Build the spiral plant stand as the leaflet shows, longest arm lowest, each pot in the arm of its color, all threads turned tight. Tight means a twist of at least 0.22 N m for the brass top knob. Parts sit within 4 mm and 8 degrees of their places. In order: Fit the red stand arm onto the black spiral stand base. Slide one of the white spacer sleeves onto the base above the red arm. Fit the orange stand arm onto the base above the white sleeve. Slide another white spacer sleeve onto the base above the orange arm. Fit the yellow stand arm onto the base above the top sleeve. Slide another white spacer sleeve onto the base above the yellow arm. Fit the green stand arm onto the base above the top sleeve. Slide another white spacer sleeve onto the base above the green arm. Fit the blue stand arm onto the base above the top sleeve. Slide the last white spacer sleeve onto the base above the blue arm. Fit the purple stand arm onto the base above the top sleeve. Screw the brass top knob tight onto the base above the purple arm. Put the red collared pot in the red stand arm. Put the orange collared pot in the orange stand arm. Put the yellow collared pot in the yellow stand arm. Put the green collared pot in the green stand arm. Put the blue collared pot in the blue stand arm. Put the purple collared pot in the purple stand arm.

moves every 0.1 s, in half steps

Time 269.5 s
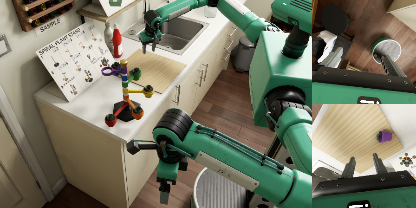C543 R501703572491598519411501454046e587633605 L520663346501600500518500598110e604625309

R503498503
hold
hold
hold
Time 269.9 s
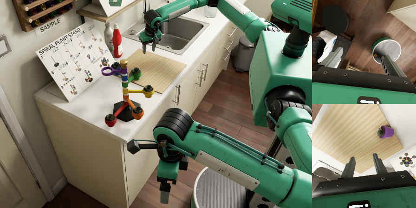C543 R500703572491598519411500454046e587633605 L520662346501600500518500598110e604625309

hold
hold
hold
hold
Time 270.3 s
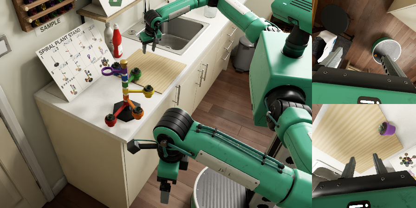C543 R501703572491598519411500454046e587633605 L520662346501600500518500598110e604625309

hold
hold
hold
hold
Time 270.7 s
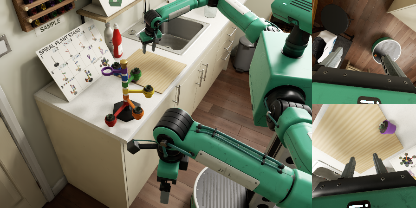C543 R500703572491598519411500454046e587633605 L520662346501600500518500598110e604625309

hold
hold
R497508497503488503500
R490520491508474506522
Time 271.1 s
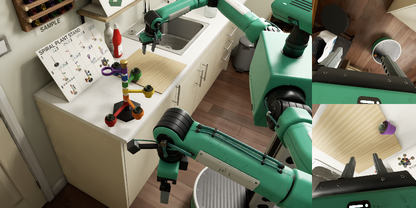C543 R500704572488597520414500449047e587634605 L520662346501600500518500598110e604625309

R478536480515452512500
R468550469520432521500
R461562461520416527500
R457566456518410532500e501534508
